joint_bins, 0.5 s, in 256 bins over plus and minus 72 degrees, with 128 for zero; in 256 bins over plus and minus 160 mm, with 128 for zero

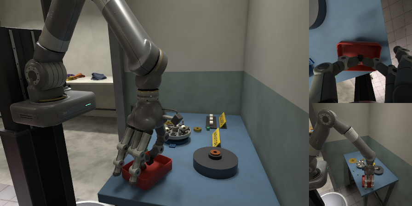R joints -6 29 -17 112 -3 47 77, 549 -82 59, -1 -3 -100, -26 -96 3, 7, tips 0 -17 158, 30 96 176, 0 14 160, -30 96 176. Torso joints 764. Base. Camera 781 -529 361, -41 87 -26, 91 41 -4

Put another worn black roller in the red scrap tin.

130 135 130 126 132 122 128 0 128 128 128 128 128 128 128 128 128 128 128 128 128 128 128 128
